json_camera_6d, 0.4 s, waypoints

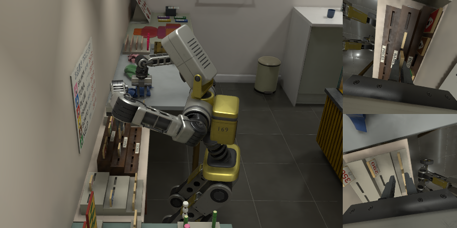R -166 -102 2172, -3 87 49, 100 1 3, 26. L -239 63 1786, -2 87 49, -100 -1 -2, 7. Base. Camera 1115, 3 -87 -50
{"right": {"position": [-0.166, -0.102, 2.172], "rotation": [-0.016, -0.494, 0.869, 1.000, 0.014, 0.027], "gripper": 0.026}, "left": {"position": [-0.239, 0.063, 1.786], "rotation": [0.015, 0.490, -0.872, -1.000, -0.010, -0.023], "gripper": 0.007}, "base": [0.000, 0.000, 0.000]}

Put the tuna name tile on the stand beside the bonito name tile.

{"right": {"position": [-0.159, -0.089, 2.211], "rotation": [-0.014, -0.499, 0.866, 1.000, 0.016, 0.026], "gripper": 0.026}, "left": {"position": [-0.240, 0.104, 1.820], "rotation": [0.013, 0.501, -0.865, -1.000, -0.012, -0.022], "gripper": 0.000}, "base": [-0.001, 0.000, 0.000]}
